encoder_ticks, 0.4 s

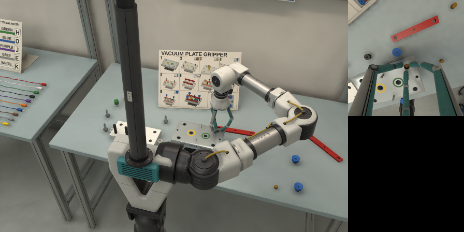R joints 103 52 -96 107 -84 90 16, 481 -182 99, 0 0 -100, -78 -62 0, 20, tips 0 -15 199, 15 9 199, -15 9 199. Torso joints 311. Base. Camera -656 -327 1246, 70 22 -68, 28 -96 -2
3223,2643,958,3262,1092,3072,2225,20,0,-15,199,15,9,199,-15,9,199,311,0,0,2048

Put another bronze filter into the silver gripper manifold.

3237,2665,966,3272,1103,3090,2212,25,0,-19,199,17,10,199,-17,9,199,311,0,0,2048
